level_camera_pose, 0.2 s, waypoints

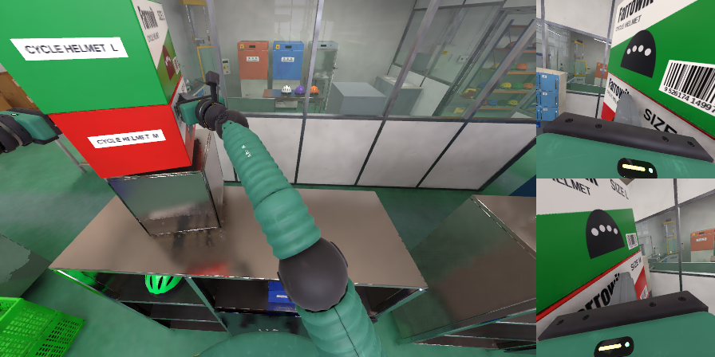R -250 175 563, -66 0 75, 75 -1 66, 0. L -504 176 499, 26 0 97, 97 1 -26, 0. Base. Head 0 41. Camera 1946, 0 66 75, 100 0 0
R438544391434500575575499566000 L374544375526500597597501474000 B500500500 E500500

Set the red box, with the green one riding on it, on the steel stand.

R435543389432499573573500568000 L378543375529500596596501471000 B501506494
